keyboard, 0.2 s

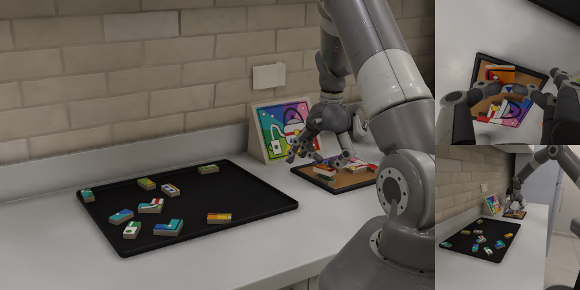R 286 507 1295, -3 100 3, -72 -4 70, 19, tips 0 -23 158, 30 94 176, 0 19 160, -30 95 176. Base. Camera 562, 0 33 94, 100 1 0

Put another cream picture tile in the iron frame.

> d36 r1 w7 q19 x15
